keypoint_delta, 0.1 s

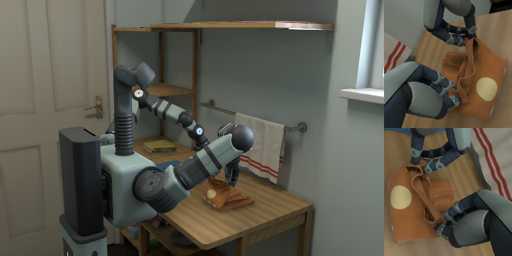R 157 609 1437, -14 98 -12, 38 16 91, 0, tips 14 35 103, 17 48 105, 3 46 105, -11 42 102. L 91 605 1519, -16 98 -10, -99 -16 -3, 0, tips 14 -35 103, 19 -49 106, 3 -48 105, -11 -42 102. Base. Camera 726, 0 25 97, 100 -1 0

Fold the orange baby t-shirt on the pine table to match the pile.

R498499499502500500502499500t501516492i500486494m500496498r500500500 L499499499504501500495499500t501482492i498513494m500507497r500500500 B533500500
